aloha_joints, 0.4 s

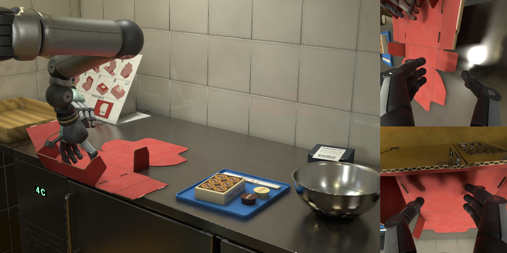R joints 85 10 -111 104 -71 -29 93, 480 -12 42, 32 -1 -95, 0 100 -1, 81, tips 0 -50 145, 23 49 147, 0 49 146, -23 49 146. L joints 85 25 -120 43 -54 57 30, 636 201 71, -18 -59 -79, -6 80 -59, 72, tips 0 46 145, 23 -44 147, 0 -44 147, -23 -44 147. Torso joints 821. Base. Camera -558 -1325 632, 73 63 -28, 65 -76 0
[1.476, 0.433, -2.098, 0.752, -0.943, 0.992, 0.528, 0.57, 0.000, 0.046, 0.145, 0.023, -0.044, 0.147, 0.000, -0.044, 0.147, -0.023, -0.044, 0.147, 1.482, 0.183, -1.944, 1.818, -1.242, -0.505, 1.623, 0.65, 0.000, -0.050, 0.145, 0.023, 0.049, 0.147, 0.000, 0.049, 0.146, -0.023, 0.049, 0.146, 0.821, 0.000, 0.000, 0.000]

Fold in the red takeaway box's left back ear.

[1.436, 0.384, -2.132, 0.670, -0.908, 1.048, 0.533, 0.58, 0.000, 0.046, 0.145, 0.023, -0.044, 0.147, 0.000, -0.044, 0.147, -0.023, -0.044, 0.147, 1.459, 0.123, -2.018, 1.884, -1.263, -0.685, 1.775, 0.65, 0.000, -0.051, 0.145, 0.023, 0.049, 0.147, 0.000, 0.048, 0.146, -0.023, 0.049, 0.147, 0.821, 0.000, 0.000, 0.000]
